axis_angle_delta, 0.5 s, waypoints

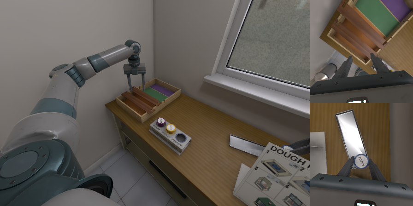R 776 -337 71, 9 26 -96, 95 -31 0, 56. L 617 532 218, 0 0 -100, 63 -77 0, 72. Base. Camera 127 49 652, 63 44 -64, 57 -82 0

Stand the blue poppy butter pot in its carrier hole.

right position: -1.4 5.3 7.0; rotation: 0.05 -0.90 0.43 0.1; gripper: 4.9
left position: 0.0 0.0 0.0
base: 0.0 0.0 0.0
